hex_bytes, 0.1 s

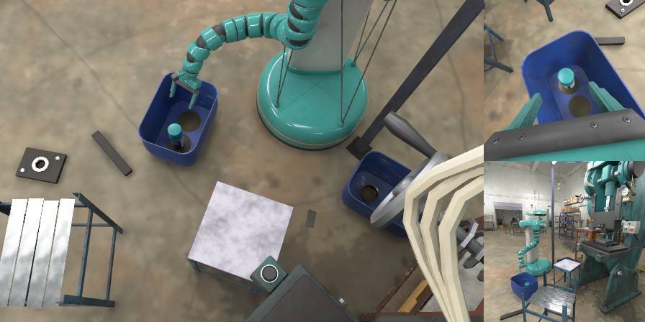R -197 1555 870, -30 83 -47, -84 0 55, 90. Camera 1891, 4 93 36, 100 -4 0

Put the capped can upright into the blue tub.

done
